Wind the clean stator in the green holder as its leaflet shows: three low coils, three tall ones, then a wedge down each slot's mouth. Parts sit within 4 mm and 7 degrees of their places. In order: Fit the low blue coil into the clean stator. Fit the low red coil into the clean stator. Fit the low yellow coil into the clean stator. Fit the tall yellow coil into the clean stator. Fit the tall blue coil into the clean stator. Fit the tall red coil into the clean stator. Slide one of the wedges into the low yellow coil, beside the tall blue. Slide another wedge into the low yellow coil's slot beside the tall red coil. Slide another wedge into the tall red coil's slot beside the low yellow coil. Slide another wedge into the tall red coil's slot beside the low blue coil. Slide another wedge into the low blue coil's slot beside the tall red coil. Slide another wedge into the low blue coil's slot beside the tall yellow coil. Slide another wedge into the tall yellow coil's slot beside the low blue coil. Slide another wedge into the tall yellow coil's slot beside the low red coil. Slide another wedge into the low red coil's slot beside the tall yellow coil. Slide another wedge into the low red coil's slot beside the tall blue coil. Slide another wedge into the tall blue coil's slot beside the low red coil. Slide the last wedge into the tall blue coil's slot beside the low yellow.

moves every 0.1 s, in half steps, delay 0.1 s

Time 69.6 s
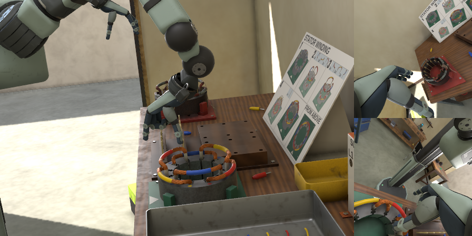C518 R482604546499600497410500544054t515495605i513586605m505537562r492534556e471499555 L447567698500600500407500463080t513510603i518411604m503411605r489410602e393467655

hold
R498496502t499505501i500498501
R498486502t499510501i499495501
R498478504t499512501i499492501
R499488520500508500500t500509500i500491501
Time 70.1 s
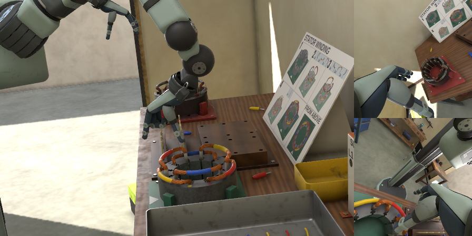C518 R482603546499600497410500544056t513494604i513587605m505537562r492534556e470498555 L447567698500600500407500463080t513510603i518411604m503411605r489410602e393467655

R501500542500516500500i500490500
R504504577500528500500t500503499i500490500
R509504608500540500500t500503498i500489500
R511500624502546498500t500506499i500489500
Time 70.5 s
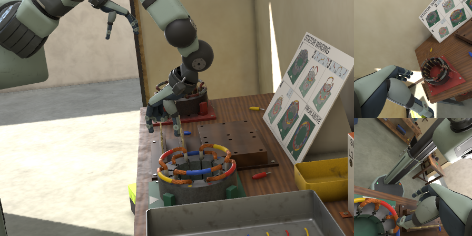C518 R483602556498600497417500555039t513504605i513574605m505537562r492534556e469496554 L447567698500600500407500463080t513510603i518411604m503411605r489410602e393467655

R510498632502550498500t500509500i500489500
R510498632502550498500t500510500i500489500
R510498632502550498500t500511500i500490500
R510498632502550498500t500510500i500495500
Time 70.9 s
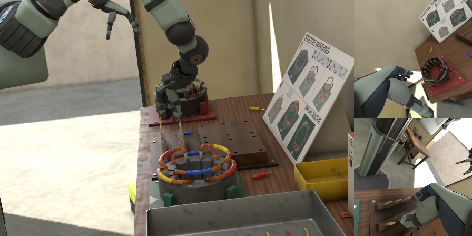C518 R486602584498600499442500581024t513512605i513561605m505537562r492534556e469496553 L447567698500600500407500463080t513510603i518411604m503411605r489410602e393467655

R510498632502550498500
R510502628502548498500t500505499i501491498r500500499
R509508620502546498500t499500500i500498500r501500500
R507524592502534498500t500502500r500500501
